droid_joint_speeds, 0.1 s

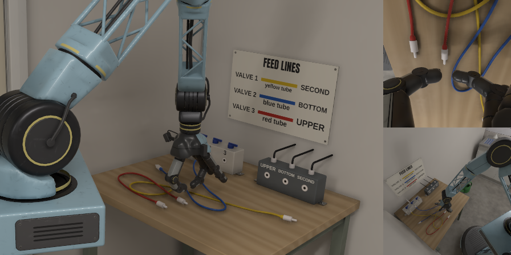R joints -20 39 23 118 -35 27 46, 512 362 54, 4 2 -100, 91 40 5, 17, tips 0 -21 158, 30 124 157, 0 19 160, -30 119 162. Torso joints 593. Base. Camera 12 -928 629, 35 90 -27, 94 -34 6

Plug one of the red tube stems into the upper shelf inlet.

[-0.01, 0.01, 0.00, 0.00, -0.01, -0.01, 0.02, 0.88, 0.000, 0.000, 0.000, 0.000, 0.000, 0.000, 0.000, 0.000, 0.000, 0.000, 0.000, 0.000, 0.000, 0.000, 0.000, 0.00]
